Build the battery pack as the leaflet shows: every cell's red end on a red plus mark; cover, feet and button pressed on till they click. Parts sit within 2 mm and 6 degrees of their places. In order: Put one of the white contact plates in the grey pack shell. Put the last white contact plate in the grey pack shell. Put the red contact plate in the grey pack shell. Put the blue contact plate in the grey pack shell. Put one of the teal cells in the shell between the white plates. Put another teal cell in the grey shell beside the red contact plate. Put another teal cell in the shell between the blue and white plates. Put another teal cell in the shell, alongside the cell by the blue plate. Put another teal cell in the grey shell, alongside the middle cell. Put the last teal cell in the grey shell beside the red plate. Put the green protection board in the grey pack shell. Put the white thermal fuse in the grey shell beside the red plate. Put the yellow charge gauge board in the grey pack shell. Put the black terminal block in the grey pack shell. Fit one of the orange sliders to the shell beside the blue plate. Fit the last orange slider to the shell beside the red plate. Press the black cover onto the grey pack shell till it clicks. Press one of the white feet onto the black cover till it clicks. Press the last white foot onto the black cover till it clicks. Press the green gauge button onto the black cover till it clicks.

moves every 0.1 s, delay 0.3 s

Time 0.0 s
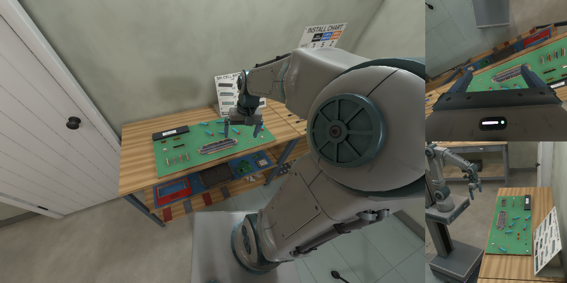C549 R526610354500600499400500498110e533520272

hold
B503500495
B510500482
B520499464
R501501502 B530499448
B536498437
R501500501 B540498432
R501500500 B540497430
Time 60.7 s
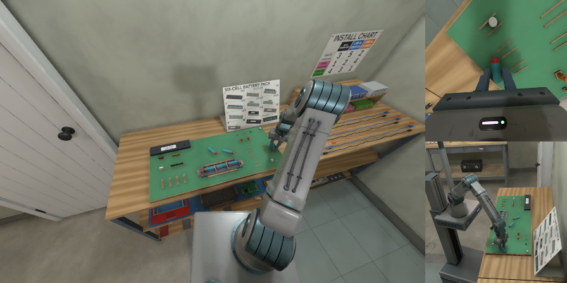C549 R591673389500600499404500529028e566553331

R500500500500500500472
hold
hold
hold
hold
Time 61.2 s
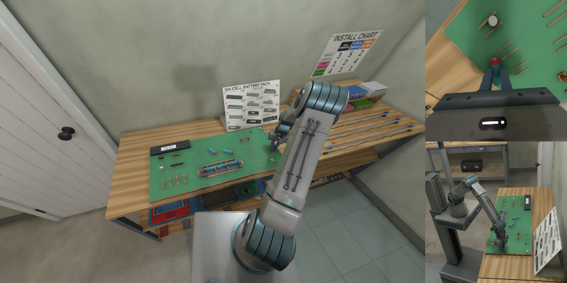C549 R591675390500600499404500529017e566554332

hold
R500495500
R499491499500501501500
R495486497500504501500
R489483494501508502500
R478481489501512503500
R469483484501515504500
R461487480502517504500
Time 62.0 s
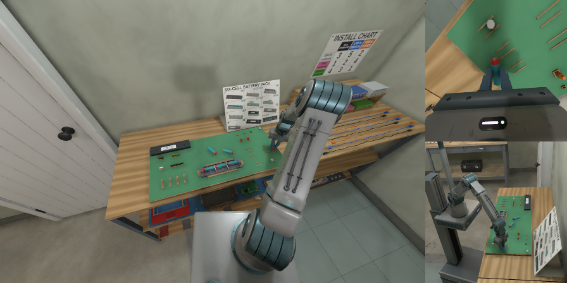C549 R590670389499600500406499533017e565552330

R456490477502517504500
R454492476502517504500
R454494476503517504500
R454497476503517504500
R454498476503516503500
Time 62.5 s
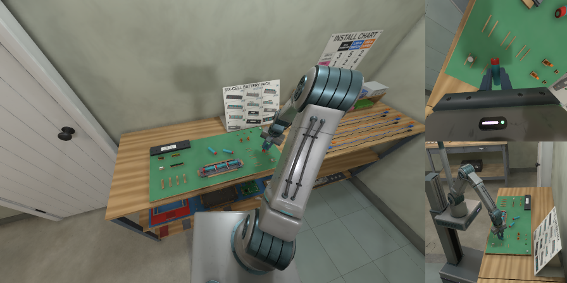C549 R569663378493600505421491561017e554539319

R454499476503516503500
R454501476503517503500
R455503477504517503500
R457504478504517503500
R464506481504517502500
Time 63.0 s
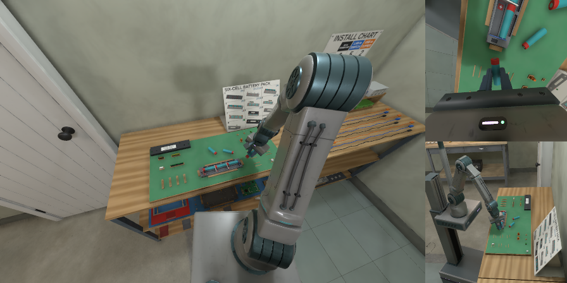C549 R547662367491599513442484580017e545532311

R472507485504516502500
R481508490503512502500
R488508494502508501500
R494506498
R498502500500501500500
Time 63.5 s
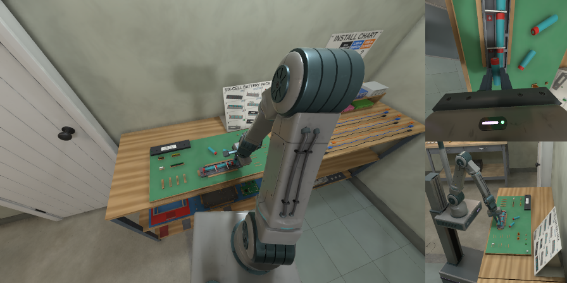C549 R528665356493597523470476592017e535528306

hold
hold
R500500500
R500502500
R500504500500501500500
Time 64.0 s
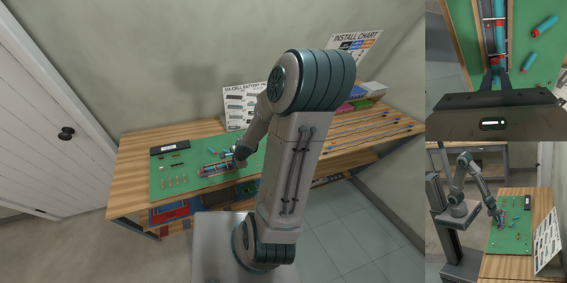C549 R526667356493597524473475593017e534529307

R500505500
R500505500
R500504500
R500503500
R500504500
R500505500
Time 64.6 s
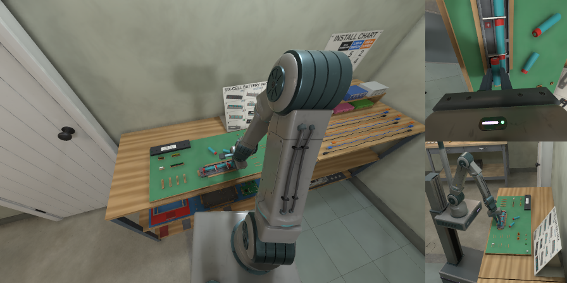C549 R526669356493597524474475593017e535530310

R500505500
R500505499
R500504499
hold
hold
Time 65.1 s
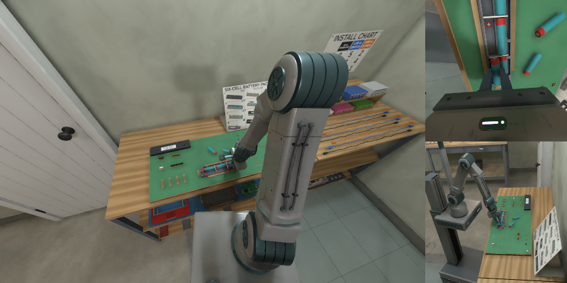C549 R526671356493597524474475593017e536532312

R500500500501500500510
R500500500500500500505
hold
hold
hold
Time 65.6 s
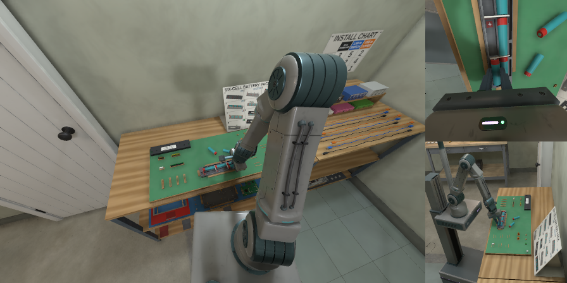C549 R526672356493597525474475593027e537532313

hold
hold
R500494500
R500489502
R499488508498505499500
R498489515496510499500e466498495
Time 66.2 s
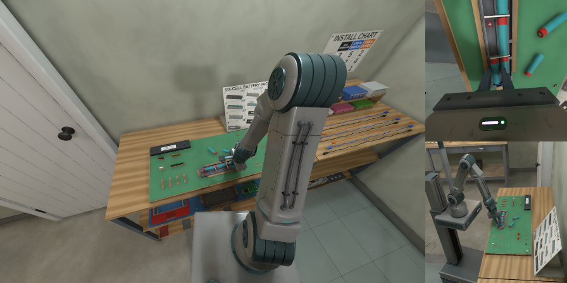C549 R526672356493597524474475593022e537532313

R494491527494515499500e461504503
R493494538491521499500e457514515
R492498545488526499506
R491503543487527500500
R493506533490524501500
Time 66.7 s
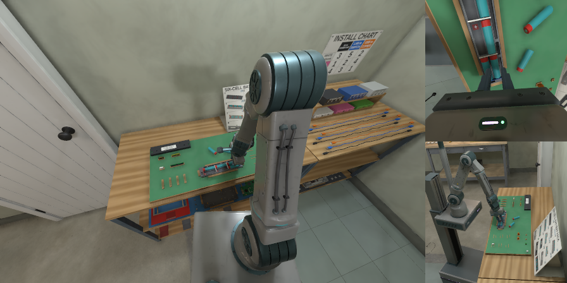C549 R524666364498598518490482598022e520533312

R496509521493518502500
R498508511496510502500
R499505505499504501500
hold
hold
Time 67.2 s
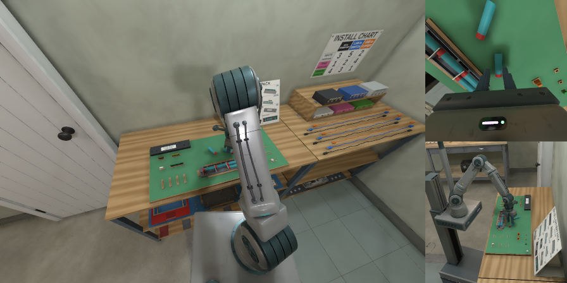C549 R521668381501600500528499596028e508543324

R500503500
R500507500
R500511500
R501511500
R501508500
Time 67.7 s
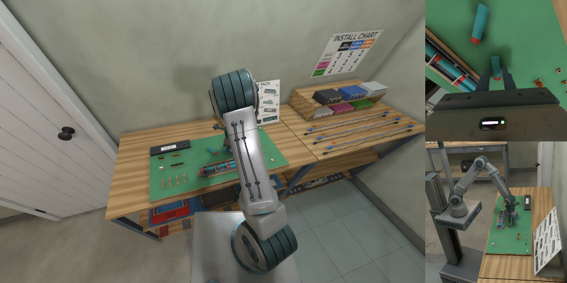C549 R521670382500600499532500595028e508545326

hold
hold
R499500500500500500472
hold
R500500500
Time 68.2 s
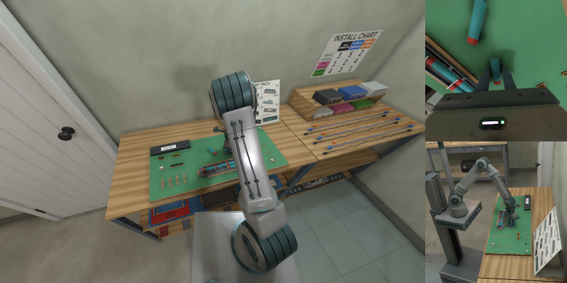C549 R521674382500600499532500595028e508547328

hold
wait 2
R500496500
R500492499500498500500
R500490499499490500500
R500491498499481500500
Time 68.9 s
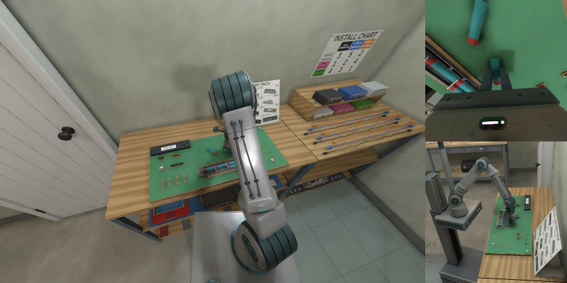C549 R521674382500600499532501595017e508547328

R499491497498470500500
R499491494497462500500
R498491492497458499500
R498492490497458499500
R496493487497458499500
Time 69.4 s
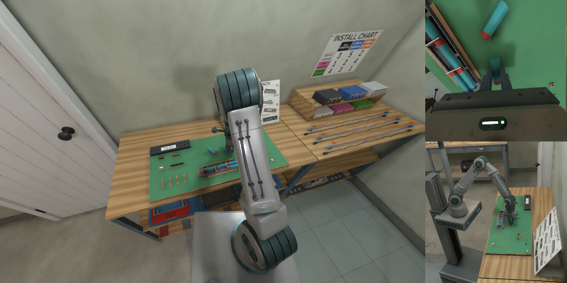C549 R521669381501600497491503599017e512543326

R496493485498458499500
R496494483498458498500
R496495482498458497500
R495496481498457497500
R494496480499457497500
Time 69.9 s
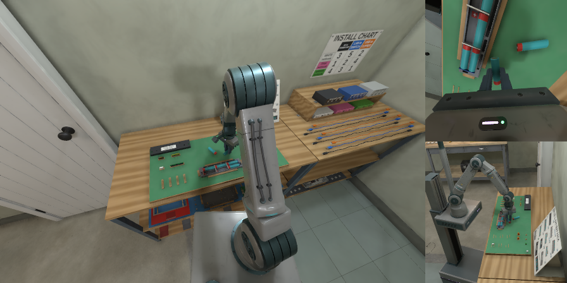C549 R519666375505600495429507570017e515540322

R494497480500458497500
R494499481500458497500
R494499482500458497500
R494500483500458497500
R494500484501458497500
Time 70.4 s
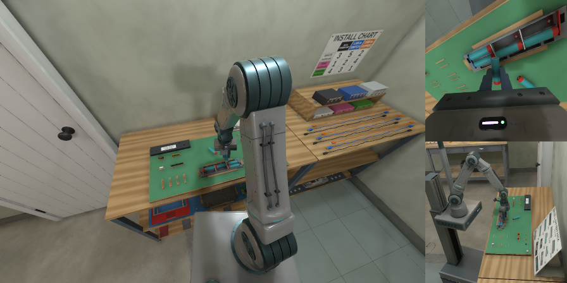C549 R516664365513599501401513499017e517534314

R494501486502458497500
R495502488502458498500
R495502489502458498500
R495502491502458498500
R495502492503458499500
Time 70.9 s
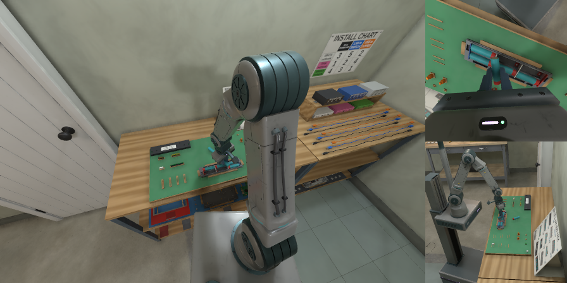C549 R513664356513598513431518430017e519530307

R496503493503458499500
R497504495503459500500
R497504497502468500500
R498503498502479500500
R499502499501489500500
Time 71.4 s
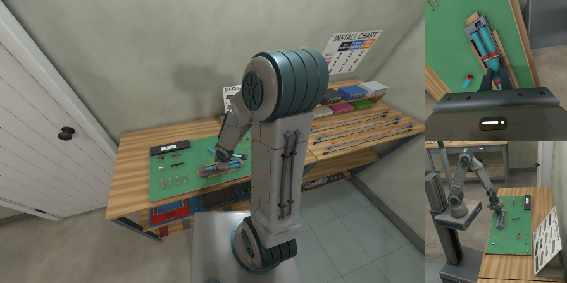C549 R510666352500597523500523403017e522528304

hold
hold
R500500500
hold
R500502500
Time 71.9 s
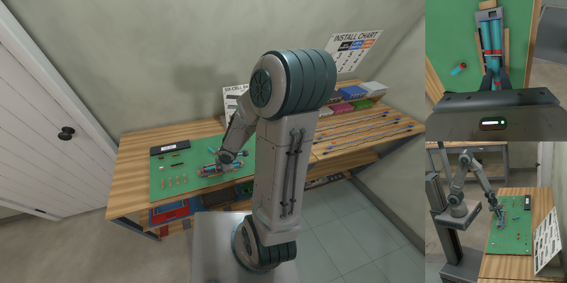C549 R510667351493597524527525407017e526529305

R500503500
R500505500500500501500
R500505500
R500504500
R500503500
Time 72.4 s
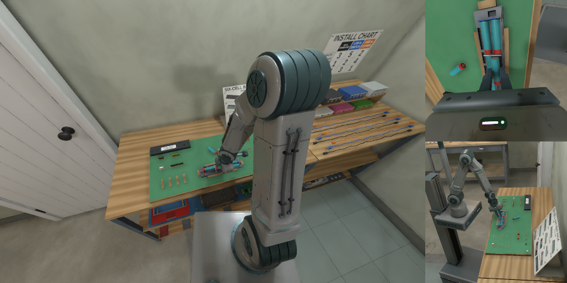C549 R510668351493597524526525407017e524529306

R501504499
R500505499
R499506500
R500506501
R500504501
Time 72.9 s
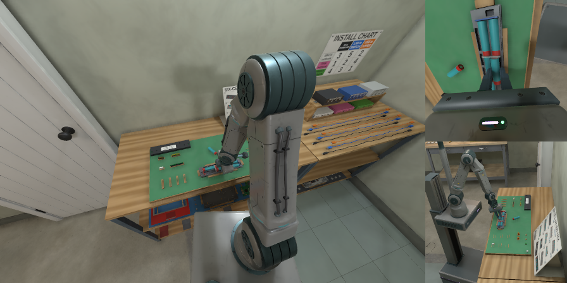C549 R510670351493597524526525407017e521530308

R501502500
hold
hold
R500500500
R500500500500500500510
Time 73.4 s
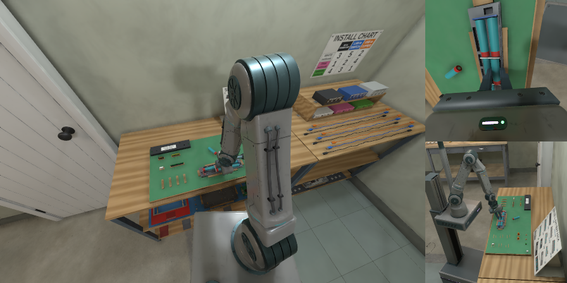C549 R510672351493597524526525407017e517532310

R500500500500500500505
hold
hold
hold
hold
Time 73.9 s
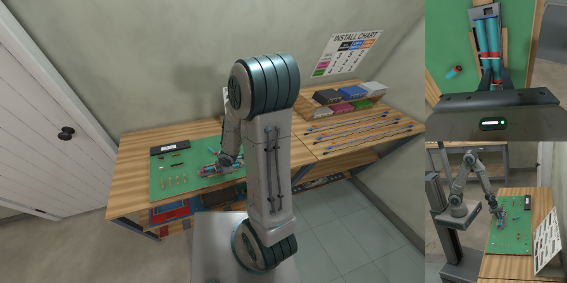C549 R510672351493597524526525407022e517532309

R500495500
R499489501500502500500
R498486509498509499500
R495487518496517499500
R490490531493526499500
R485494538492532500506
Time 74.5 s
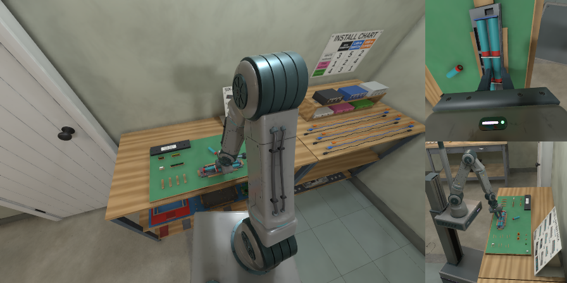C549 R510670351493597524525525407022e520530308

R482498544491536502500
R481501545491537503500
R483504540491536503500
R485506533492534504500
R490508523495527504500
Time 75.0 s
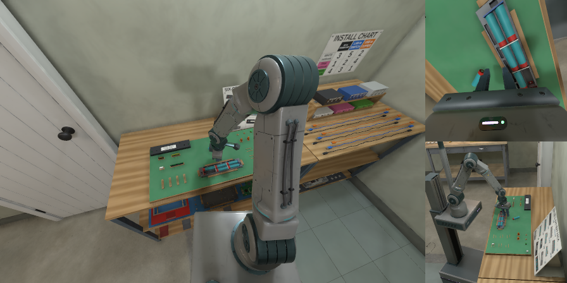C549 R504666368503599513478514403028e528535317

R495508514497519503500
R497506506499509501500
R499502502500503500500
R500500500
hold
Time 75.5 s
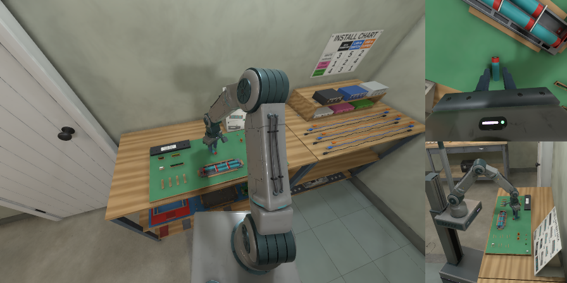C549 R497669383501600499431500428028e525545331

hold
R500503500
R501507500
R501511500
R500511500
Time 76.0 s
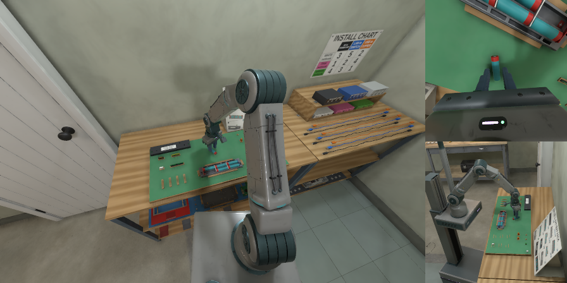C549 R497670383501600499429500430028e525546331

R500508500
R500504500
hold
hold
R500500500500500500472
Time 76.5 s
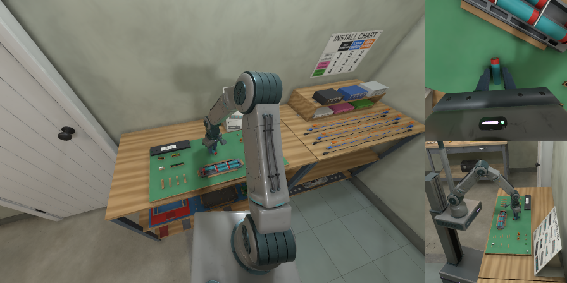C549 R497674383501600499429500430028e524548334

hold
hold
hold
hold
hold
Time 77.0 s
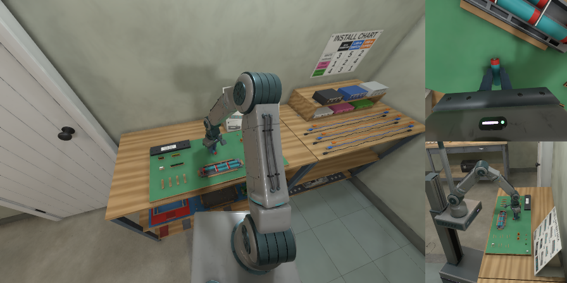C549 R497674383501600499429500430017e524548334

R500495500
R500491499500501501500
R499487497499509501500
R499486494498519502500
R498486488498529503500
R497487481498536504500
R497488474498540505500
R496490469499540505500
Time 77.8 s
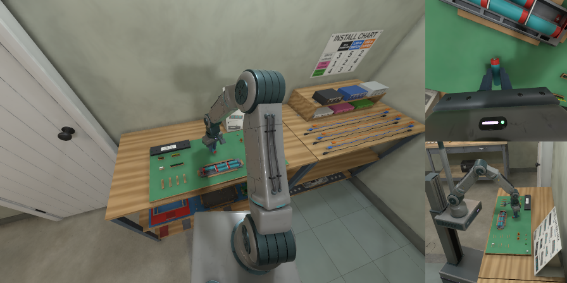C549 R497670382499600498420498440017e525545331

R496493466500540505500
R495495464500540506500
R496498465501541506500
R497499466501541505500
R497501469502540504500
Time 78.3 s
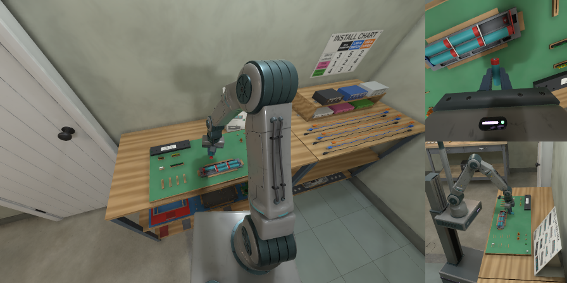C549 R495664369490599501401490506017e523536319

R498502473503540504500
R499504479504540503500
R500505484504539503500
R500506489503531502500
R500506494502521501500
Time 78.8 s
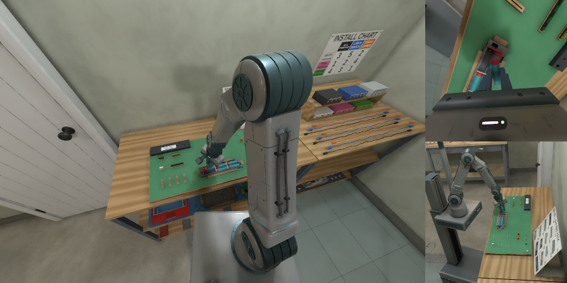C549 R493664352487598514432480571017e518529305

R501504498501510500500
hold
hold
R500499500500500500500
hold
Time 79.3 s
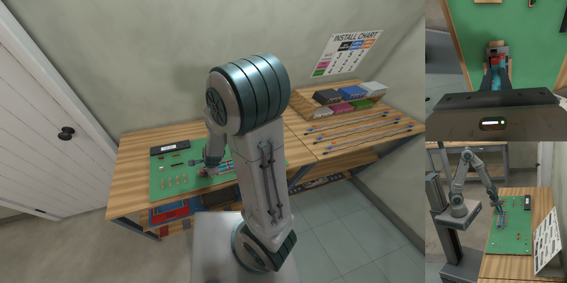C549 R493667347493597524473475593017e508529299

hold
R500501500
R500502500
R500503500500501500500
R500505500
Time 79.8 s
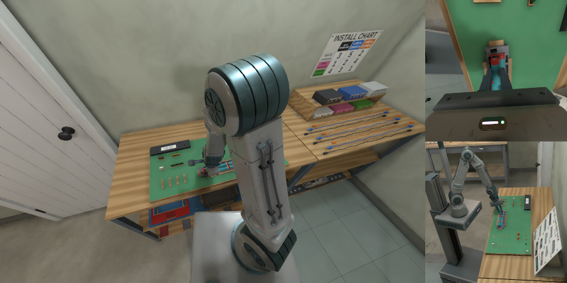C549 R493667347493597524474475593017e508529299

R500505500
R501504500
R501503499
R500504499
R500505500
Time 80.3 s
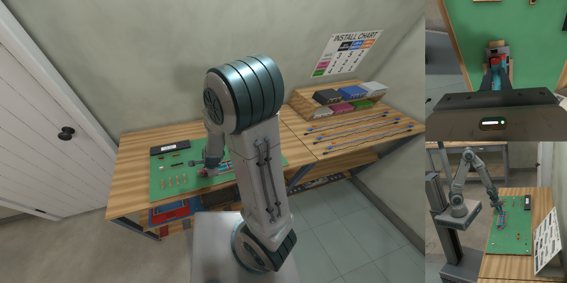C549 R493669347494597524474475593017e507530301

R500506500
R500506500
R500504500
hold
hold
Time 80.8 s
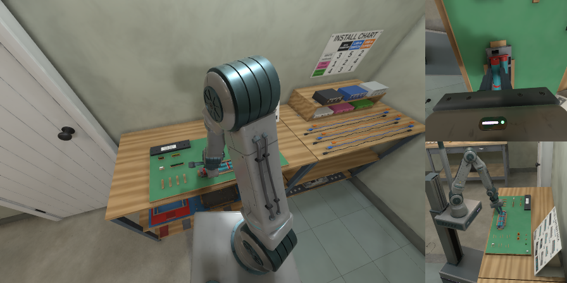C549 R493671346494597524474475593017e507531304

R500500500500500500510
R500500500500500500505
hold
hold
hold
